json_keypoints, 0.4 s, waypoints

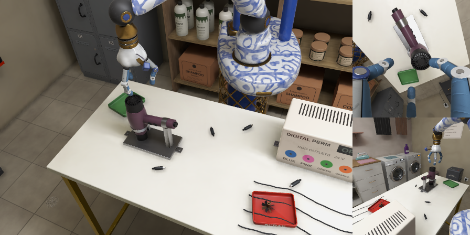R 391 -409 261, 0 0 -100, 16 -99 0, 78, tips 0 -47 147, 41 23 147, -40 24 147. Base. Camera 1210 -165 935, -69 -11 -71, -7 99 -9
{"arm": {"points": [391.1, -408.6, 381.4, 383.6, -360.7, 261.2, 399.1, -457.4, 261.6], "thumb": [0.0, -47.0, 146.7], "index": [40.8, 23.5, 146.6], "middle": [-40.5, 23.7, 146.6]}, "base": [0.0, 0.0, 0.000]}

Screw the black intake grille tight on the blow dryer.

{"arm": {"points": [385.0, -400.2, 392.3, 373.2, -352.5, 272.3, 395.4, -448.3, 272.3], "thumb": [0.0, -46.8, 146.2], "index": [40.8, 23.8, 147.0], "middle": [-40.0, 24.5, 147.0]}}
